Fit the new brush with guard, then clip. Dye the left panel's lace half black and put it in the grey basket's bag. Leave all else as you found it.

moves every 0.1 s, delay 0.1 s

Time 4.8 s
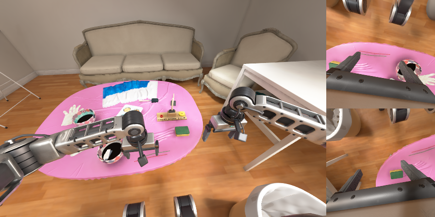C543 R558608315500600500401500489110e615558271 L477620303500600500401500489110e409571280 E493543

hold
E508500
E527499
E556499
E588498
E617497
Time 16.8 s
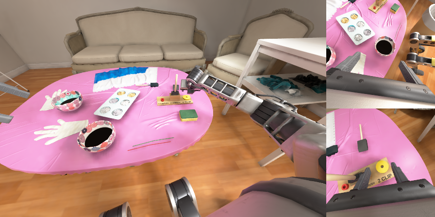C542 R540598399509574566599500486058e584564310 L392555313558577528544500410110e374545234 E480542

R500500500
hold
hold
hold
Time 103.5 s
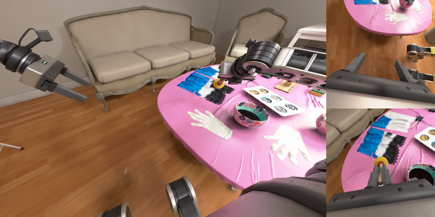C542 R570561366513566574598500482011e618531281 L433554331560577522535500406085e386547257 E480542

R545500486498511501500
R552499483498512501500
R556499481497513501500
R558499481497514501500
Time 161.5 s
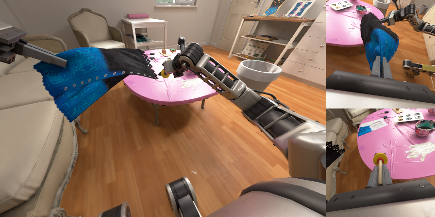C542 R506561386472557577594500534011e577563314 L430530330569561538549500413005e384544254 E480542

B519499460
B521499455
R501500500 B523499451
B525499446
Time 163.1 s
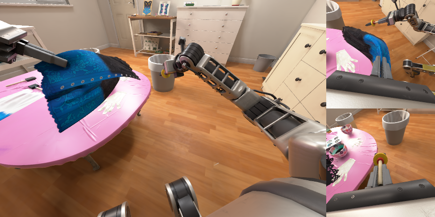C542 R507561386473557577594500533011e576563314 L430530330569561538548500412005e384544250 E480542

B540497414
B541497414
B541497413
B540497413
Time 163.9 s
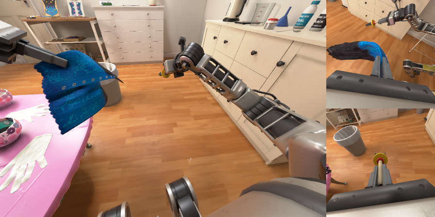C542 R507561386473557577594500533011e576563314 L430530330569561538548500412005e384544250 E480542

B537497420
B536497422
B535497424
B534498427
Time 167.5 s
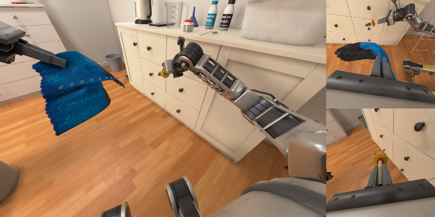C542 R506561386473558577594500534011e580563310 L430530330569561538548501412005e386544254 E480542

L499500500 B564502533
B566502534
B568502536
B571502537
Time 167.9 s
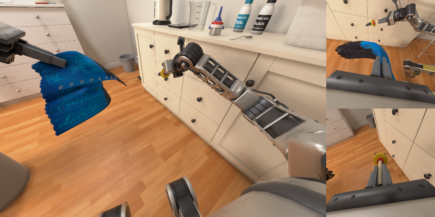C542 R506561386473558577594500534011e580563309 L430530330569561539549501413005e386544253 E480542

B572502537
B573503538
B574503539
B575503539
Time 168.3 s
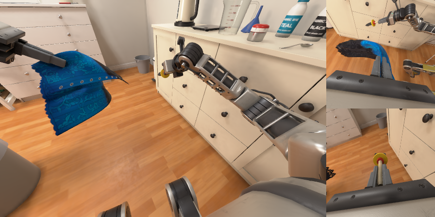C542 R506561386472558577594500534011e580563309 L430530330569561539549500413005e386544253 E480542

B576503539
B576503539
B576503539
B575502539
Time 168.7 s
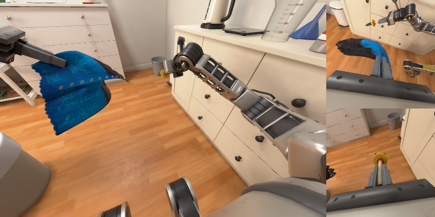C542 R506561386473558577594500534011e578563314 L430530330569561539549500413005e384544255 E480542

B575502539
B574503539
B573503538
B572503538
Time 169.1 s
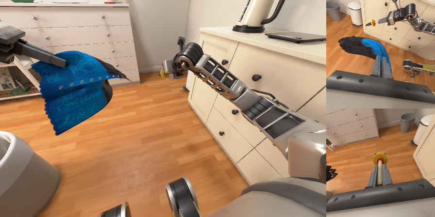C542 R506561386473558577594500534011e580563309 L430530330569561539549500413005e386544253 E480542

B570502537
B568502535
B566502534
B564502533
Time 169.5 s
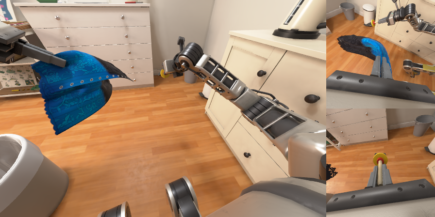C542 R506561386473558577594500534011e580563309 L430530330569561539549500413005e386544253 E480542

B561502532
B559502531
B556501529
B553501527
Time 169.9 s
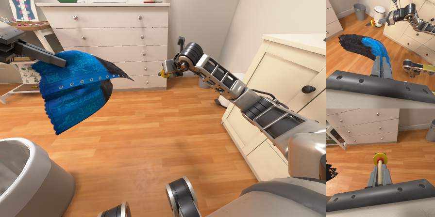C542 R506561386473558577594500534011e578563314 L430530330569561539549500413005e384544255 E480542

B549501525
B546501524
B542501522
B538501520
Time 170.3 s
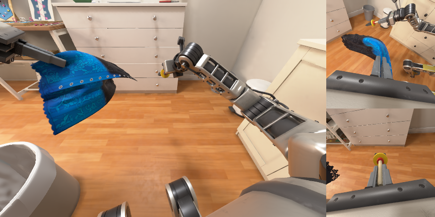C542 R506561386473558577594500534011e578563314 L430530330569561539549500413005e384544255 E480542

B534501518
R501500500 L501499500 B530500516
B526500514
B522500511
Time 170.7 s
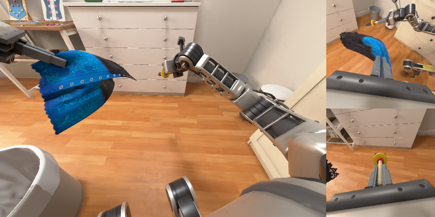C542 R506561386473558577594500534011e578563314 L430530330569561539549500413005e384544255 E480542

L500500500 B517500509
B513500507
B509500505
hold
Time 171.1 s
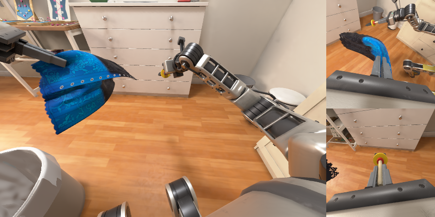C542 R506561386473557577594500534011e578563313 L430530330569561539549500413005e384544255 E480542

hold
hold
hold
hold
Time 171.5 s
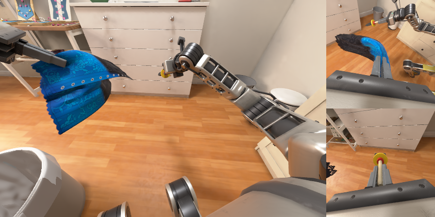C542 R506561386472557577594500534011e578563314 L430530330569561539549500413005e384544255 E480542

hold
hold
hold
E505500
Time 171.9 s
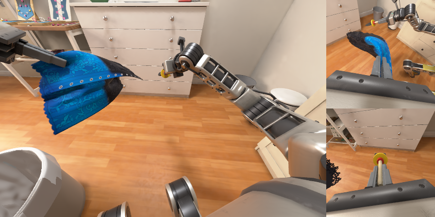C542 R506561386472557577594500534011e578563313 L430530330569561539549500413005e384544255 E480542

E524500
E554500
E589500
E617500
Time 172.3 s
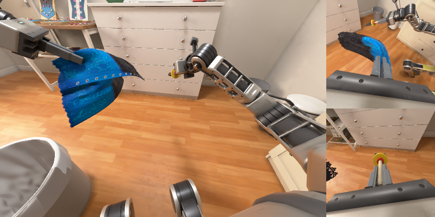C542 R526561384483557580598500521011e588563302 L443530338573561529537500407005e389544270 E487542

E634500
E636500
E624500
E598500
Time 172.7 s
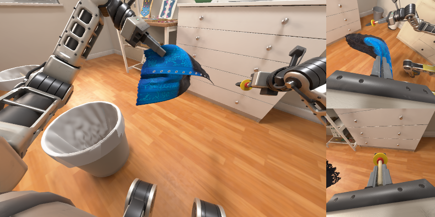C542 R603561346528557577594500466011e613563244 L509530351578561486482500402005e426544322 E519542

E562500
hold
hold
hold
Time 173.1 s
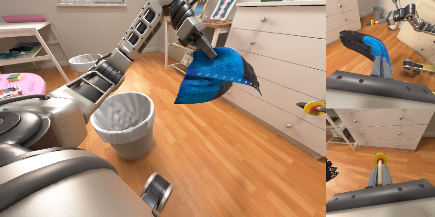C542 R631561313547557567582500442011e612563213 L541530343571561466456500410005e454544338 E535542

hold
hold
hold
hold
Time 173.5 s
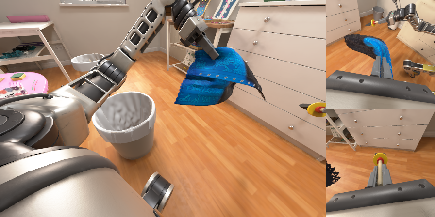C542 R631561312548557566581500442011e612563212 L542530343571561465456500410005e455544338 E535542

hold
hold
hold
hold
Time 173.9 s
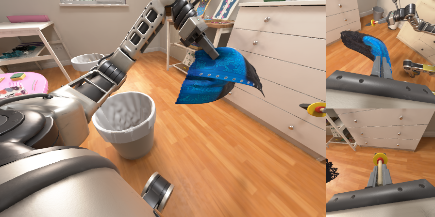C542 R631561312548557566581500442011e612563212 L542530343571561465456500410005e455544338 E535542

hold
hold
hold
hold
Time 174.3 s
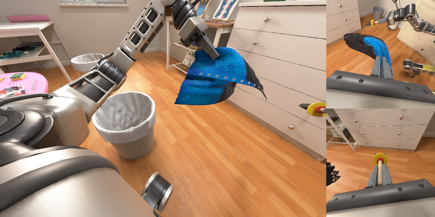C542 R631561312548557566581500442011e612563212 L542530343571561465456500410005e455544338 E535542

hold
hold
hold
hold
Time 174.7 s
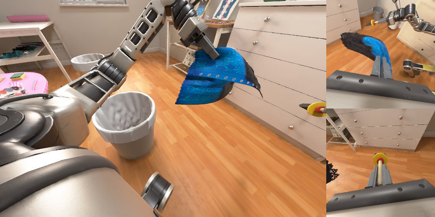C542 R631561312548557566581500442011e612563212 L542530343571561465456500410005e455544338 E535542

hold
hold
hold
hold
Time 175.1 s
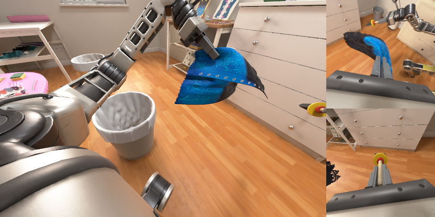C542 R631561312548557566581500442011e612563212 L542530343571561465456500410005e455544338 E535542

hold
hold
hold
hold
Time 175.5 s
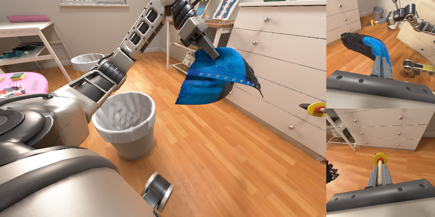C542 R631561312548557566581500442011e612563212 L542530343571561465456500410005e455544338 E535542

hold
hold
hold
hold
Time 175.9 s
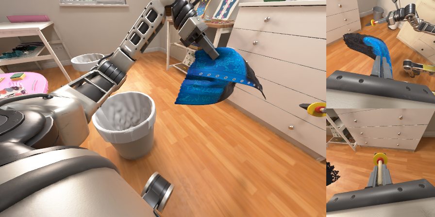C542 R631561312548557566581500442011e612563212 L542530343571561465456500410005e455544338 E535542

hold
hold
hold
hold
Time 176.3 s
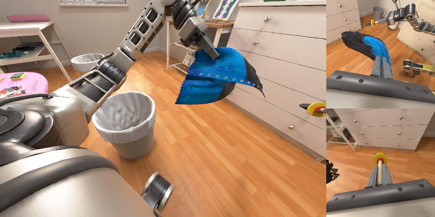C542 R631561312548557566581500442011e612563212 L542530343571561465456500410005e455544338 E535542

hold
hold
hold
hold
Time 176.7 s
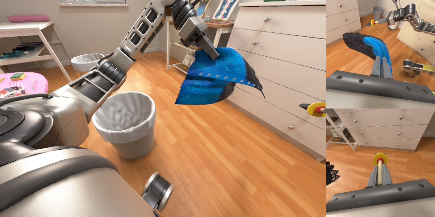C542 R631561312548557566581500442011e612563212 L542530343571561465456500410005e455544338 E535542

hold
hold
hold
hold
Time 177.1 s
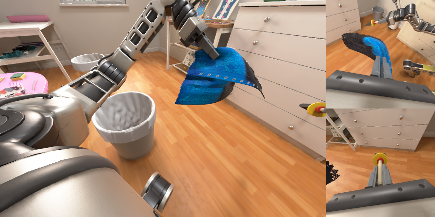C542 R631561312548557566581500442011e612563212 L542530343571561465456500410005e455544338 E535542

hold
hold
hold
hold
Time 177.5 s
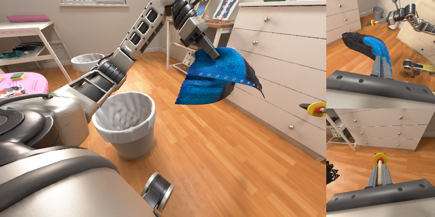C542 R631561312548557566581500442011e612563212 L542530343571561465456500410005e455544338 E535542

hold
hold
L477505507500495504500
L454510515501490508500
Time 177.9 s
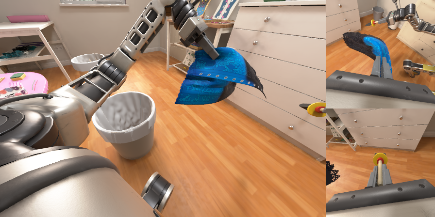C542 R631561312548557566581500442011e612563212 L542530343571561465456500410005e455544338 E535542

L443511518501487510500
L444512517500488511500
L444511517500488510500
L444512517501488510500
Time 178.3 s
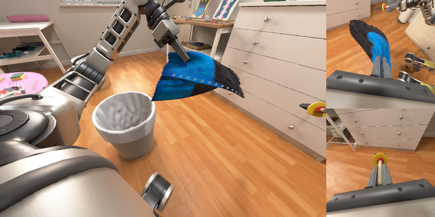C542 R631561312548557566581500442011e612563212 L517535351566572479474496404005e437544336 E535542

L444511517501488510500
L444512517500488511500
L444511517500488511500
L444511517501488510500
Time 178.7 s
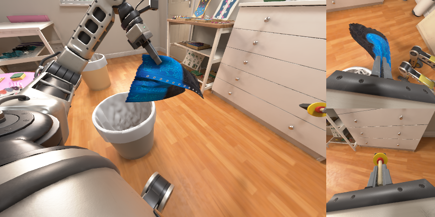C542 R631561312548557566581500442011e612563212 L493540358557582491492494400005e420541330 E535542

L443511517501487510500
L443511517501487510500
L443511517501488511500
L443511517501488511500
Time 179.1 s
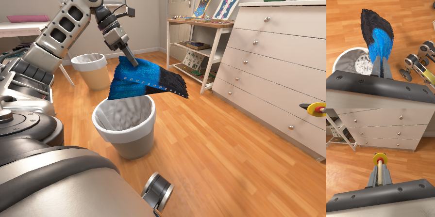C542 R631561312548557566581500442011e612563212 L472544365547588500509495401005e406537321 E535542

L443511516501488510500
L447510515501488510500
L467506509
L489502503500497502500
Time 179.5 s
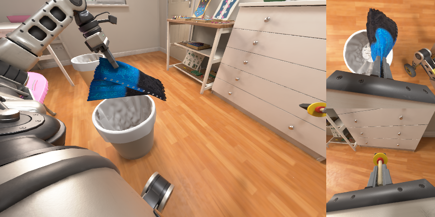C542 R631561312548557566581500442011e612563212 L446549373530595509529500404005e398531313 E535542

hold
hold
hold
hold
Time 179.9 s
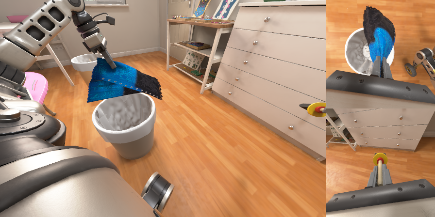C542 R631561312548557566581500442011e612563212 L445549373530595509530500405005e397531312 E535542

hold
hold
hold
hold
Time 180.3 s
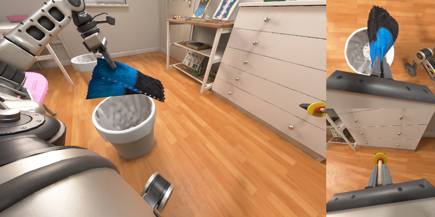C542 R631561312548557566581500442011e612563212 L445549373530595509530500404005e397531312 E535542

hold
hold
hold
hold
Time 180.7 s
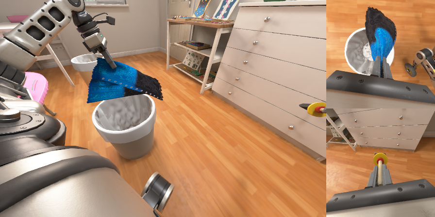C542 R631561312548557566581500442011e612563212 L445549373530595509530500404005e397531312 E535542

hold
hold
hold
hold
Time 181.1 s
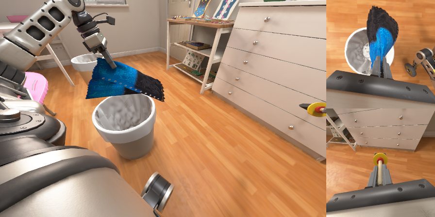C542 R631561312548557566581500442011e612563212 L445549373530595509530500404005e397531312 E535542

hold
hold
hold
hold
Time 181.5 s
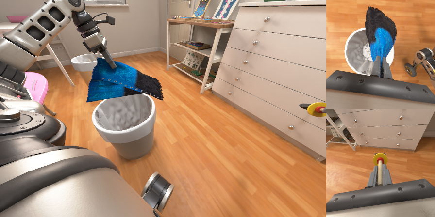C542 R631561312548557566581500442011e612563212 L445549373530595509530500404005e397531312 E535542

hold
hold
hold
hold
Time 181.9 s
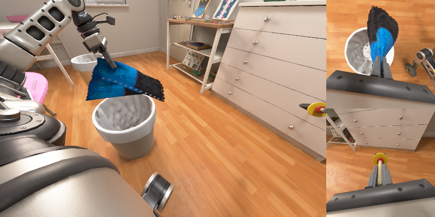C542 R631561312548557566581500442011e612563212 L445549373530595509530500404005e397531312 E535542

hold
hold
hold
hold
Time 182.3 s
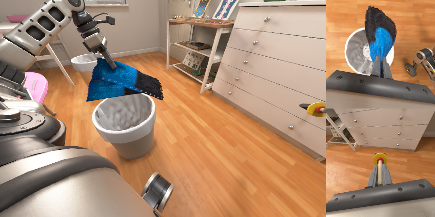C542 R631561312548557566581500442011e612563212 L445549373530595509530500404005e397531312 E535542

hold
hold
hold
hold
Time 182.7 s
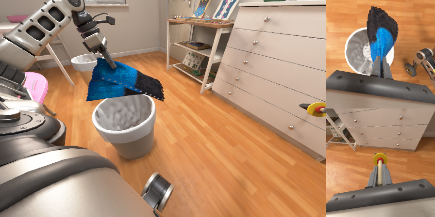C542 R631561312548557566581500442011e612563212 L445549373530595509530500404005e397531312 E535542

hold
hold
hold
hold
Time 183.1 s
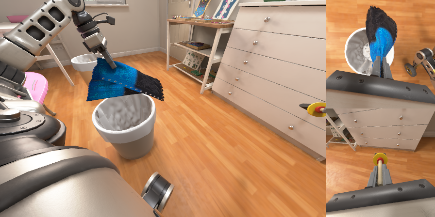C542 R631561312548557566581500442011e612563212 L445549373530595509530500404005e397531312 E535542

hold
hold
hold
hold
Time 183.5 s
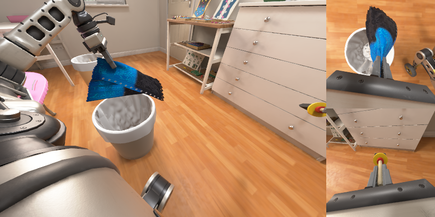C542 R631561312548557566581500442011e612563212 L445549373530595509530500404005e397531312 E535542

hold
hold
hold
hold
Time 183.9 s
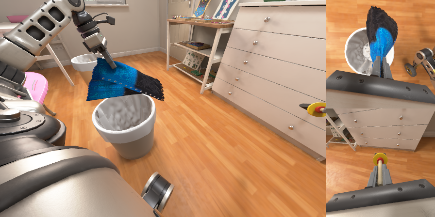C542 R631561312548557566581500442011e612563212 L445549373530595509530500404005e397531312 E535542

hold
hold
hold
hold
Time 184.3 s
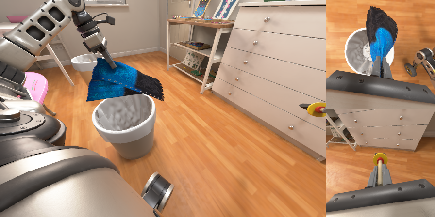C542 R631561312548557566581500442011e612563212 L445549373530595509530500404005e397531312 E535542

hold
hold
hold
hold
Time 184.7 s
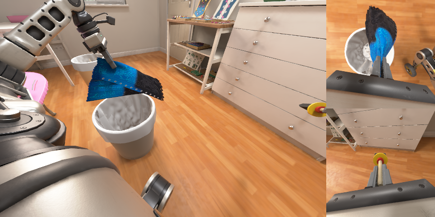C542 R631561312548557566581500442011e612563212 L445549373530595509530500404005e397531312 E535542

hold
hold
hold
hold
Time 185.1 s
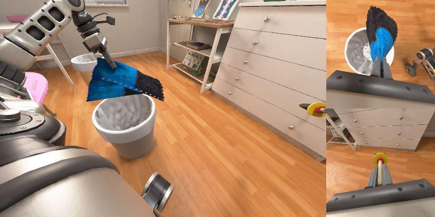C542 R631561312548557566581500442011e612563212 L445549373530595509530500404005e397531312 E535542

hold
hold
L486507505499500504500
L472515510498500509500
